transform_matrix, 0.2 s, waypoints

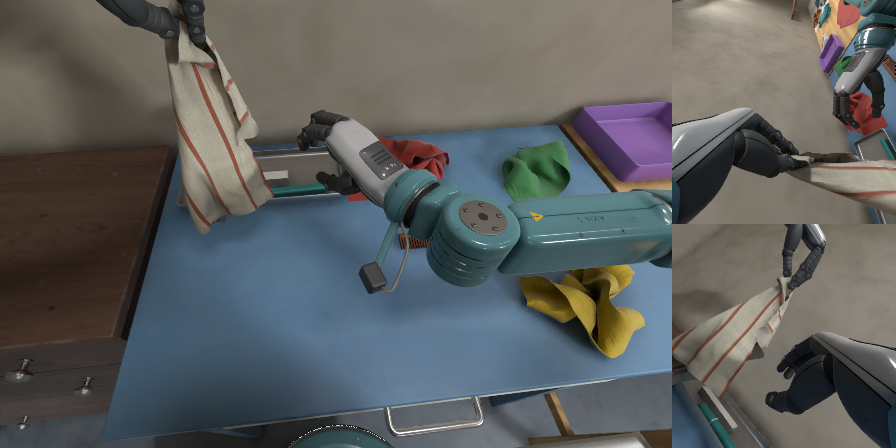R 495 -13 967, 62 46 -64, 55 32 77, 33, tips 15 23 125, 21 71 125, 4 71 125. L 496 94 1140, 63 2 -78, -40 86 -30, 0, tips 16 -40 125, 25 -49 125, 4 -45 125. Base. Head -6 54. Camera 178 -7 1262, 58 -6 -81, -10 -99 0
right matrix: -0.558 0.554 0.619 0.495 0.828 0.321 0.460 -0.013 0.056 0.769 -0.637 0.967; gripper: 0.033; thumb: 0.015 0.023 0.125; index: 0.021 0.071 0.125; middle: 0.004 0.071 0.125
left matrix: -0.663 -0.403 0.631 0.496 -0.503 0.864 0.023 0.094 -0.555 -0.302 -0.775 1.140; gripper: 0.000; thumb: 0.016 -0.040 0.125; index: 0.025 -0.049 0.125; middle: 0.004 -0.045 0.125
base: 0.000 0.000 0.000
head: -0.100 0.948

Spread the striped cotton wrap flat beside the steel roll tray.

right matrix: -0.518 0.604 0.605 0.493 0.839 0.221 0.498 -0.013 0.167 0.765 -0.622 0.974; gripper: 0.028; thumb: 0.015 0.029 0.123; index: 0.021 0.070 0.125; middle: 0.005 0.069 0.125
left matrix: -0.624 -0.487 0.611 0.496 -0.567 0.820 0.075 0.094 -0.538 -0.300 -0.788 1.140; thumb: 0.017 -0.059 0.118; index: 0.019 -0.037 0.121; middle: 0.005 -0.040 0.122
